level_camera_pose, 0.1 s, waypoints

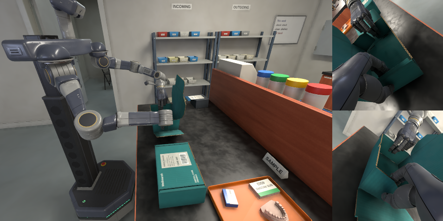R -29 478 753, -1 95 32, -2 -32 95, 0, tips 14 42 124, 23 56 126, 6 56 126, -10 43 56, -22 42 51. L -49 461 990, 0 100 -1, -14 1 99, 4, tips 15 -38 123, 23 -57 125, 6 -57 124, -10 -44 56, -22 -42 51. Base. Camera 1337, -1 44 90, 100 2 0
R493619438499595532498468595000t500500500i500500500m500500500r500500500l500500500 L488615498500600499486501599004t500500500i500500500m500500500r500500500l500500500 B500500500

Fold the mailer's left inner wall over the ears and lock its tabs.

R493620438499595532497468595000t500509497i498490496m500493497l501499500 L487615498502599485484515598000t500482494i498510496m500507496r500501500l500500501
